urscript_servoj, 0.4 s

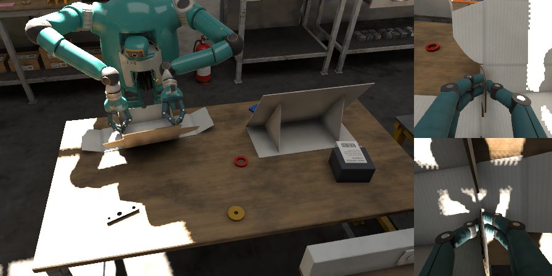R joints 109 47 -107 98 -83 59 -22, 482 -107 29, 7 1 -100, 2 -100 0, 0, tips 0 -8 144, 12 5 146, -12 7 146. L joints 79 52 -82 121 -164 83 10, 545 120 78, 83 2 -55, 3 -100 1, 0, tips 0 10 145, 12 -5 146, -12 -4 145. Torso joints 471. Base. Camera 1594 70 902, -74 13 -66, 17 99 0
servoj([1.8975, 0.8217, -1.8643, 1.7123, -1.4402, 1.0266, -0.3789]) # right
rq_move(255) # right
set_thumb([0.000, -0.008, 0.144]) # right
set_index([0.012, 0.005, 0.146]) # right
set_middle([-0.012, 0.007, 0.146]) # right
servoj([1.3870, 0.8993, -1.4282, 2.1137, -2.8554, 1.4562, 0.1711]) # left
rq_move(255) # left
set_thumb([0.000, 0.010, 0.145]) # left
set_index([0.012, -0.005, 0.146]) # left
set_middle([-0.012, -0.004, 0.145]) # left
set_torso([0.471])
set_base([0.000, 0.000, 0.0000])

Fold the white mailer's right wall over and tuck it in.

servoj([1.8987, 0.8204, -1.8714, 1.7223, -1.4545, 1.0214, -0.3612]) # right
set_thumb([0.000, 0.011, 0.134]) # right
set_index([0.012, -0.011, 0.138]) # right
set_middle([-0.012, -0.013, 0.137]) # right
servoj([1.4879, 0.8943, -1.5997, 2.1628, -2.8558, 1.4770, 0.3143]) # left
set_thumb([0.000, -0.011, 0.133]) # left
set_index([0.012, 0.014, 0.136]) # left
set_middle([-0.012, 0.011, 0.138]) # left
set_torso([0.470])
